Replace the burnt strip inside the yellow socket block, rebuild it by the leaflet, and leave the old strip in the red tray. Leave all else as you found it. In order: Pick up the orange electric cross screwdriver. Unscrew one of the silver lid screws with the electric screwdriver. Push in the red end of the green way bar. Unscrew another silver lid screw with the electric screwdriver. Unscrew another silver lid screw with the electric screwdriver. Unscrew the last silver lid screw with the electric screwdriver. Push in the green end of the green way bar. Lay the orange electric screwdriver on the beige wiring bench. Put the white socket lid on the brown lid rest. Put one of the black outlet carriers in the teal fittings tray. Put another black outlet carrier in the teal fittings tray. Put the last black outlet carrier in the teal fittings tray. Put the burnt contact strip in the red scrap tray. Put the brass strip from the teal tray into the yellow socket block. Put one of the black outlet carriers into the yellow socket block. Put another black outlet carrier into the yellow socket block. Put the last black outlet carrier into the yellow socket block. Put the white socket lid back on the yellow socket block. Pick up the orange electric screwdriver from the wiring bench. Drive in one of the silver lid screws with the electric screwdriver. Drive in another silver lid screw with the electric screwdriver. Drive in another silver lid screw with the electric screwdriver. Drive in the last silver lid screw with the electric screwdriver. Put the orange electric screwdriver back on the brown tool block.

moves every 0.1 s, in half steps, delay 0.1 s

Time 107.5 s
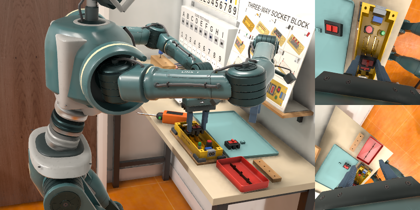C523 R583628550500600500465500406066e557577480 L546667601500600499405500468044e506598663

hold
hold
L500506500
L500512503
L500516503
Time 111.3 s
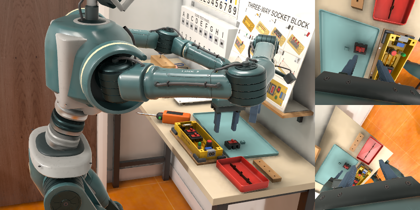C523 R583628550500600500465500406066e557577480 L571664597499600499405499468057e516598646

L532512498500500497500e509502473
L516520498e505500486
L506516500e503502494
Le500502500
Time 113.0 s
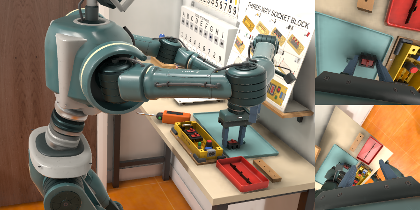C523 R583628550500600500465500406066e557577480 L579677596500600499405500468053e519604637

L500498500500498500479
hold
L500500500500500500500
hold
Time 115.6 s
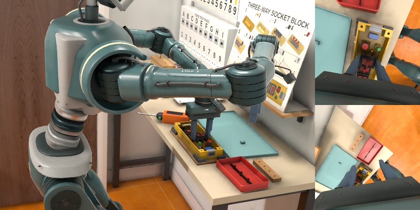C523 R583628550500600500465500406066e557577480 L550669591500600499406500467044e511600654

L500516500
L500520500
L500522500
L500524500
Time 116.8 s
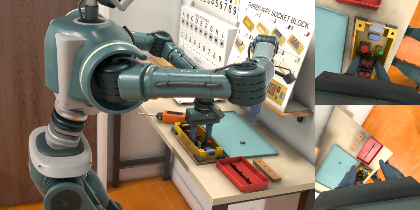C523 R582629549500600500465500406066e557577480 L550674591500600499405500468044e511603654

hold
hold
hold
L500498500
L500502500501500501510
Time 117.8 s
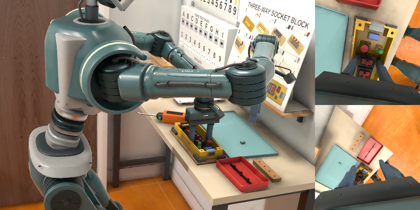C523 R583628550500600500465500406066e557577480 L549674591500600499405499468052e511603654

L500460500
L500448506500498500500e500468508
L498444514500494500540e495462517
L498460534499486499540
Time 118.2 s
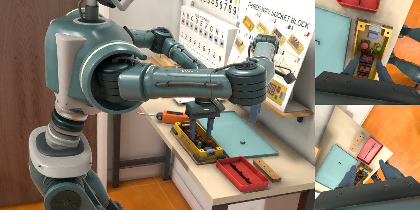C523 R583628550500600500465500406066e557577480 L549667592500600499405500468052e511599655

L496482557500476500540
L495494578500468500537
L494498591500464500500
L493502592499462501500
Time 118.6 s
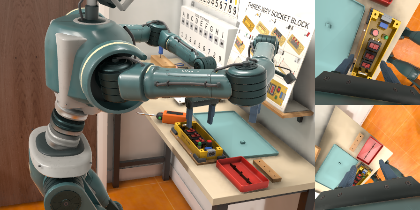C523 R583629550500600500465500406066e557577480 L549661601500600499411500455076e505595664

L493502592500462500500
L493502592500462500500
L493500592500462500500e450488538
L494500591500462500500
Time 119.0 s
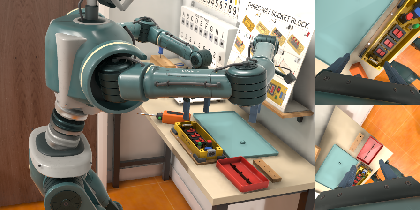C523 R583628550500600500465500406066e557577480 L548661621501600499427500432100e493596675

L496500592500462500500
L494502594501462501500
L493500592501462501500
L493500592500462500500
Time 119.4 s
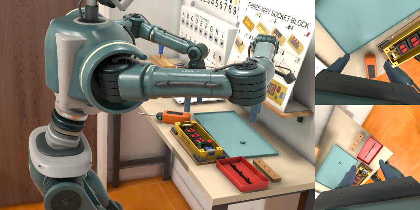C523 R583628550500600500465500406066e557577480 L547662644501600499453500412100e482594682

L493500592500462500500
L494500591500462500500
L494500591500462500500e473492511
L496502592501462499500
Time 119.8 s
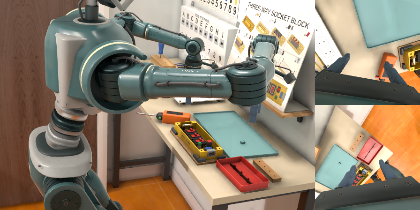C523 R583628550500600500465500406066e557577480 L545661664500600499480499402100e474594686

L498500592501462499500
L508500593500462500500
L518500591500464500500
L522500581501466501500
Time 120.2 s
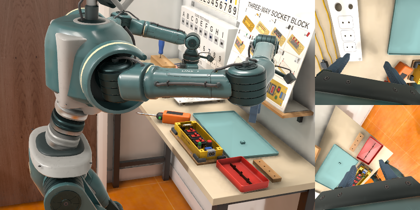C523 R583628550500600500465500406066e557577480 L546662685501600499510499400100e471594687

L523502569503472500500
L521510547501480499500
L514518526501490499500
L506514511500496500500
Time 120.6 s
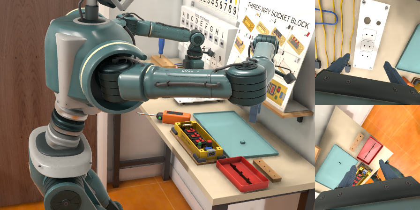C523 R583628550500600500465500406066e557577480 L550662699501600500529500404100e477595684

hold
L501502499
hold
hold
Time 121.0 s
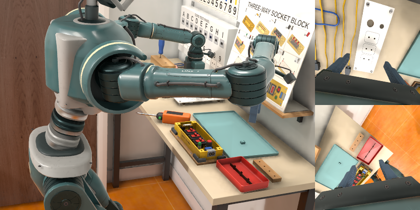C523 R583628550500600500465500406066e557577480 L551665701501600499532499405100e479596683

hold
L500512500501500499494
L500528500
L499540501
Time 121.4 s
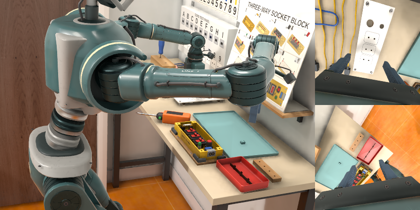C523 R583628549500600500465500406066e557577480 L551667701501600500532500405094e479597683

L500544500e511512494
L500540500
L500528500
L500514500
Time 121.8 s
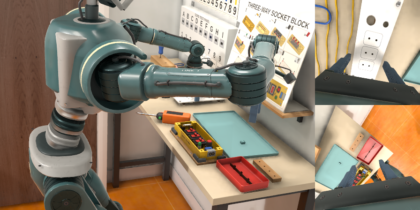C523 R583628550500600500465500406066e557577480 L551674701501600500532500405094e480600682

hold
hold
L500500500500500500477
hold
hold
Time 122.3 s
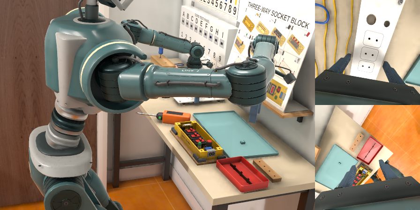C523 R583628549500600500465500406066e557577480 L551676701501600500532500405093e481600682

hold
hold
hold
R494498497500494500500 L500478500
R488496492500486500500 L500456500
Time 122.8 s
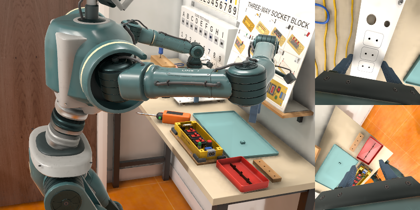C523 R583628550500600500465500406066e557577480 L551676701501600500532500405083e481600682

R481494488500478500500 L500438497500502500500
R474492487500474500500 L497432492500504500500
R471492484500470500500 L489448473500512500500
R470490482500466500500 L479470453500522500500
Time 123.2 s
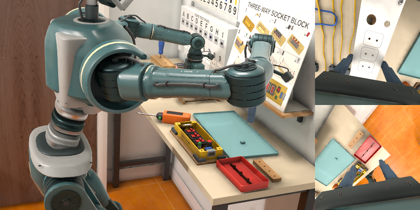C523 R579627547500600500479500402066e556577476 L551664700501600500531500405083e478596684

R470490482500466500500 L474488434500532500500
R470490482500466500500 L475496424499538501500e473488511
R470492482500466500500 L482502420499538501500
R470490482499466501500 L492500421499536501500
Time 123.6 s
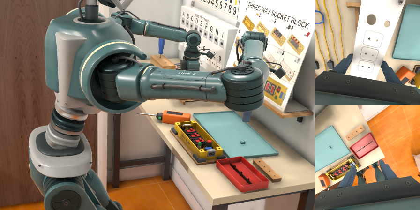C523 R572625544501600500505500400066e553577471 L546660687501600500509500400083e471593687

R471490484499470501500 L501502421500538500500
R474492487500472500500 L505502419500538500500
R480494489500478500500 L506500421500538500500
R487496493500486500500 L508500422500538500500
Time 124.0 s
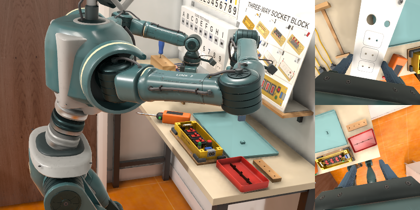C523 R566623540501600500528500404066e551577467 L545661669501600500480500402083e472593686

L506500421500538500500
R499500499 L506500421499538501500e532498486
L506500421499538501500e538494483
L508500422500536500500
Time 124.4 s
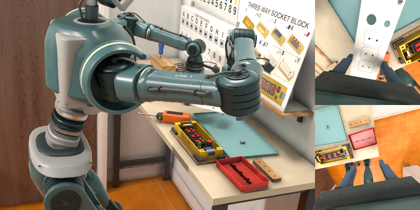C523 R564622539501600500534500406066e551577466 L546661652500600500453500412083e479594684

L506500421500536500500
L506500421499538499500
L506502421499538499500
L505502422500538500500
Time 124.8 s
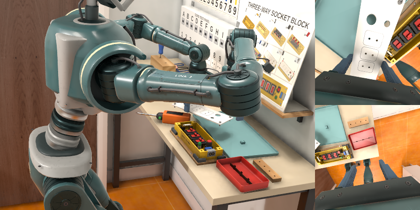C523 R564623539500600500534500406066e551577466 L547661635500600499430500429083e487594679

L505500422500538500500
L508500422500536500500
L506500429500534500500e541496465
L504500438500530500500
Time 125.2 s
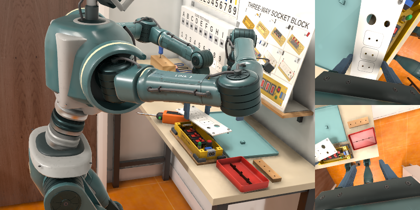C523 R564623539501600500534500406066e551577466 L549661617500600499413500451083e497596672

L503508456499522499500
L502518474499512499500
L501514490500504500500
L501508496500502500500
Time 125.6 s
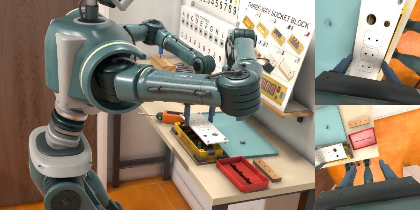C523 R564623539501600500534500406066e551577466 L549663607501600499406500467083e503596666

hold
hold
hold
L490498496
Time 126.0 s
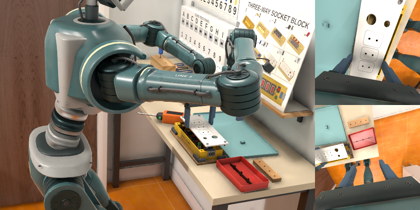C523 R564623539500600500534500406066e551577466 L549664607500600499405500468083e503597665

L481500493
L479500494499500499500
L481502493497500500500
L489504495
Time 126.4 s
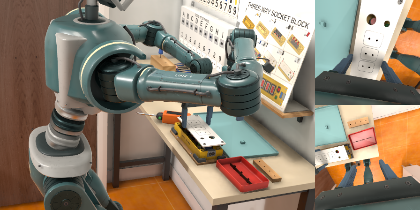C523 R564623539500600500534500406066e551577466 L546664606501600499405501468083e502597667

L496506499
L500508500
L501508501
L500508500
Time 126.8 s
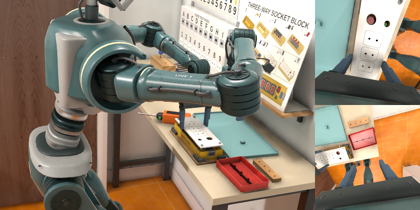C523 R564623539500600500534500406066e551577466 L545666605501600498405500468083e502598667

L500508500
hold
hold
hold
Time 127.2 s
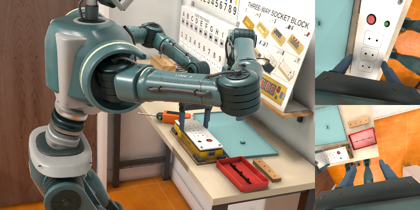C523 R564623539501600500534500406066e551577466 L545667605501600498405500468083e502599667

L500504500
L500510500
L500512500
L500510500
hold
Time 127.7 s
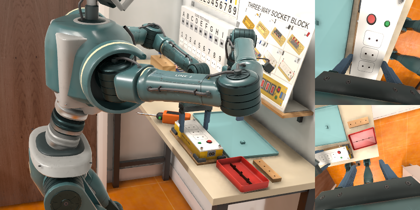C523 R564623539501600500534500406066e551577466 L545669605501600498405500468083e502600667

hold
hold
L500504500501498499517
hold
hold
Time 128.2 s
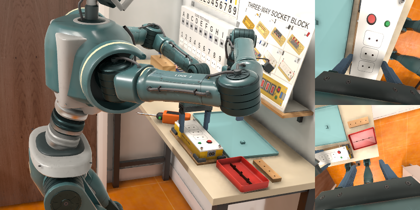C523 R564623539501600500534500406066e551577466 L545669605500600498406500467088e502600666

hold
L500496500
L500478500
L499458504500498500466
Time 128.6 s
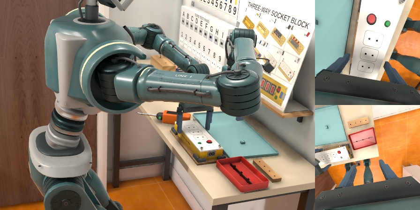C523 R564623539500600500534500406066e551577466 L545669605501600498406500467100e502600666

L491450516501490501500
L482452527504480501500e485468519
L477470539507470504500e481476520
L474492545509466505500e477490522
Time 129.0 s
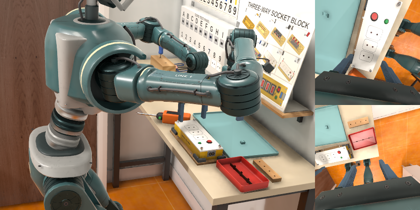C523 R564623539500600500534500406066e551577466 L542658610500600501410501457077e500594669

L472502548507464507500e474498522
L470502549507464507500e470494526
Re499496499 L469500548507464507500
L470500546507464507500
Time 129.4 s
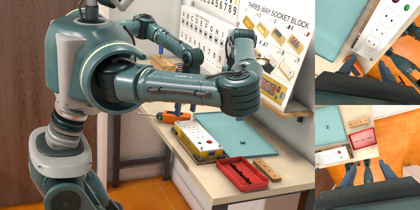C523 R564623539500600500534500406066e551577466 L536659620495600506425500434066e494593675

L470500546507462507500
L469504548506464508500
L469502548506464508500
R500500500 L469502548506464508500
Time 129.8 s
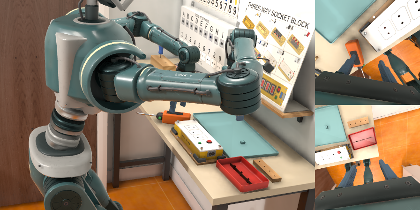C523 R564623539500600500534500406066e551576466 L530659630487599508446500416066e487592679

L470502546503464508500
L470502543502464510500
L474508539503468508500
L478516532502474507500
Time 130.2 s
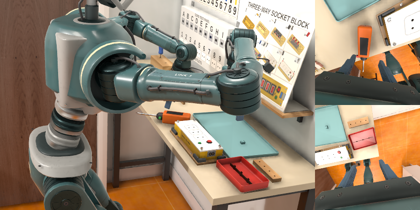C523 R564623539500600500534500406066e551576466 L524659639480598506468499405066e479592684

L486526520502484504500
L495534509501494501500
L499524501
L500508500500500500500
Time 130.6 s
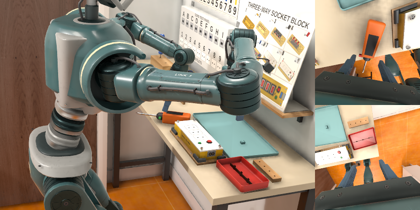C523 R564623539500600500534500406066e551576466 L520665644475597505481500402066e475594685

hold
hold
L501514499
L501530499500498500488
L500544500
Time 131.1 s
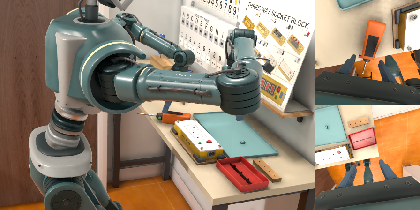C523 R564623539501600500534500406066e551576466 L521667644475597505481500402066e476595685

L500550503
L500542500
L500530500
L500514500
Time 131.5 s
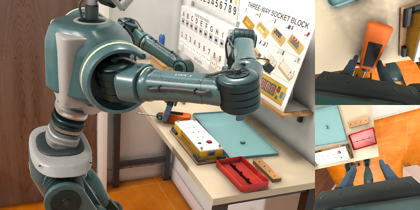C523 R564623539500600500534500406066e551576466 L521676644475597504482500402054e477599684

hold
L500500500
L500500500500500500475
hold
